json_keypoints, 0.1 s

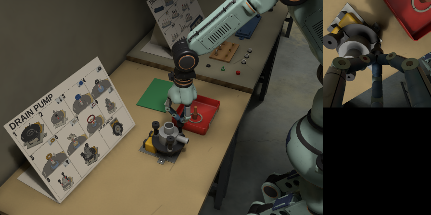R 383 289 134, 1 0 -100, -89 -45 0, 3, tips 0 -11 145, 8 5 144, -8 5 144. Base. Camera -73 1094 976, 42 -63 -65, -83 -56 1
{"arm": {"points": [382.6, 289.5, 254.2, 393.8, 294.6, 134.3, 372.9, 283.9, 134.2], "thumb": [0.0, -10.9, 144.6], "index": [7.9, 4.8, 144.2], "middle": [-7.8, 4.5, 144.1]}, "base": [0.0, 0.0, 0.000]}

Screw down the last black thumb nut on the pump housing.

{"arm": {"points": [382.6, 289.5, 254.2, 392.3, 293.8, 134.3, 374.4, 284.7, 134.2], "thumb": [0.0, -8.2, 144.4], "index": [5.2, 2.6, 143.4], "middle": [-4.8, 3.3, 143.3]}, "base": [-0.1, -0.1, 0.000]}
